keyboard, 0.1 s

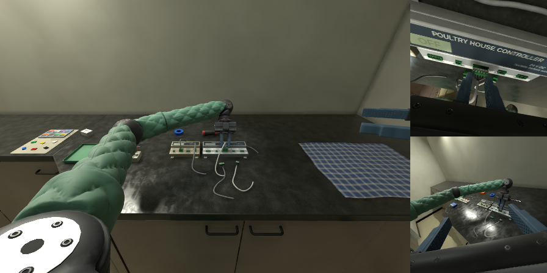R 365 157 342, -75 17 64, 66 2 75, 110. L 104 481 734, -1 79 -61, 100 1 0, 24. Camera 539, 0 50 86, 100 0 0

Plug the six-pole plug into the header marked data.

L> f2 s1
